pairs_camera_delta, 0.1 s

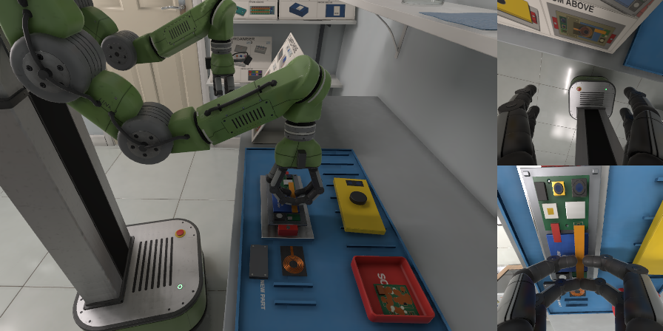R 100 79 585, 0 91 41, 100 1 -2, 6, tips 19 -11 131, 18 11 131, -18 6 130, -18 -6 130. L -79 -211 857, -1 80 60, 20 58 -79, 126, tips 18 74 147, 18 -74 147, -18 -74 147, -18 74 147. Base. Camera 465, 0 -80 -59

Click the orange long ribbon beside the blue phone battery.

R: position x=+0 y=+3 z=+2 grip=-6 thumb thumb_x=+0 thumb_y=+6 thumb_z=-4 index index_x=+0 index_y=-10 index_z=-6 middle middle_x=+0 middle_y=-10 middle_z=-6 ring ring_x=+0 ring_y=+9 ring_z=-6 | L: position x=+0 y=+0 z=+0 rotation rx=+0.0 ry=+0.0 rz=+0.0 | base forward=+0 left=+0 turn_left=+0.0
